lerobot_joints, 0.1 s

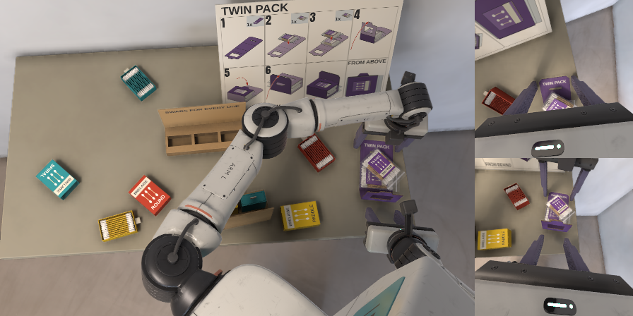R joints 70 27 -83 121 -132 81 -122, 433 8 75, 42 29 -86, 57 -82 0, 52. L joints 75 13 -79 54 -106 88 75, 590 117 12, 0 0 -100, 57 -82 0, 90. Torso joints 359. Base. Camera 71 115 1147, 22 20 -95, 65 -76 -1
{"right_j1.pos": 70.3, "right_j2.pos": 27.0, "right_j3.pos": -83.5, "right_j4.pos": 121.3, "right_j5.pos": -132.0, "right_j6.pos": 80.5, "right_j7.pos": -121.8, "right_grip.pos": 40, "left_j1.pos": 75.4, "left_j2.pos": 13.2, "left_j3.pos": -79.2, "left_j4.pos": 53.9, "left_j5.pos": -105.8, "left_j6.pos": 87.5, "left_j7.pos": 74.5, "left_grip.pos": 70, "t1.pos": 358.5, "forward.pos": 0.0, "left.pos": 0.0, "turn_left.pos": 0.0}

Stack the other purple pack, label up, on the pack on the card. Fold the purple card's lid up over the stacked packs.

{"right_j1.pos": 69.7, "right_j2.pos": 28.4, "right_j3.pos": -84.1, "right_j4.pos": 123.8, "right_j5.pos": -132.7, "right_j6.pos": 81.1, "right_j7.pos": -120.7, "right_grip.pos": 40, "left_j1.pos": 77.1, "left_j2.pos": 14.1, "left_j3.pos": -78.6, "left_j4.pos": 55.8, "left_j5.pos": -104.9, "left_j6.pos": 89.4, "left_j7.pos": 74.9, "left_grip.pos": 70, "t1.pos": 358.5, "forward.pos": 0.0, "left.pos": 0.0, "turn_left.pos": 0.0}
